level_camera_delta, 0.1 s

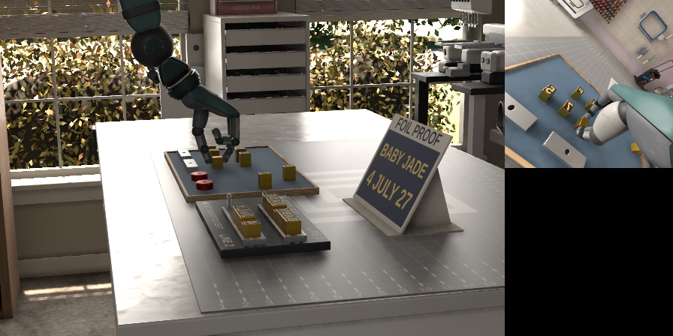R -70 314 1524, 0 100 0, 98 0 19, 7, tips 15 30 124, 16 60 125, 6 44 72. Base. Camera 348, 0 22 98, 100 2 0

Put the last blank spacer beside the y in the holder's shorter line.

R499487499500500500493t501513496i502489496m500500498 B500500500
